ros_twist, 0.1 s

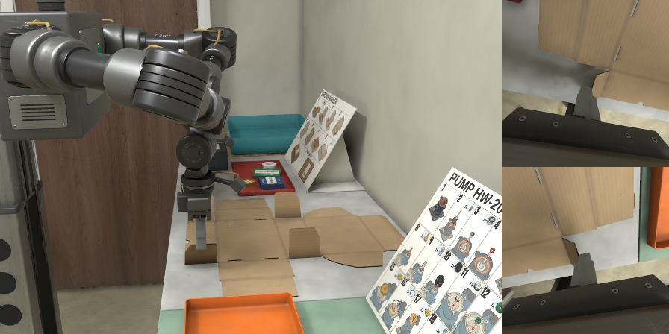R 380 -294 74, 0 0 -100, 1 -100 0, 0. L 378 45 75, 0 0 -100, 1 -100 0, 0. Base. Camera 402 -1291 536, 8 96 -28, 100 -9 -2

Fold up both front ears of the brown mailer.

right_twist: {linear: {x: -0.002, y: 0.116, z: 0.019}, angular: {x: 0.29, y: -0.02, z: -0.01}}
right_gripper: {position: 0.000}
left_twist: {linear: {x: -0.001, y: -0.112, z: 0.020}, angular: {x: -0.29, y: 0.02, z: 0.00}}
left_gripper: {position: 0.000}
cmd_vel: {linear: {x: 0.000, y: 0.000}, angular: {z: 0.00}}
